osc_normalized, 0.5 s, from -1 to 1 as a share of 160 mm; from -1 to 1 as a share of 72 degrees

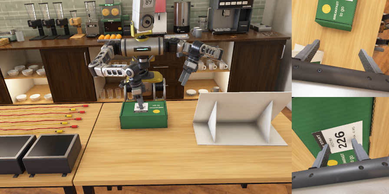R 510 -7 103, 0 18 -98, -100 1 0, 55. L 451 228 209, 19 -42 -89, -98 1 -21, 100. Base. Camera 1588 48 702, -89 -2 -46, -1 100 -4

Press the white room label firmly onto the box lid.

[-0.002, -0.008, -0.013, -0.004, -0.002, 0.001, -0.21, 0.000, 0.000, 0.000, 0.000, 0.000, 0.000, -0.82, 0.000, 0.000, 0.000]
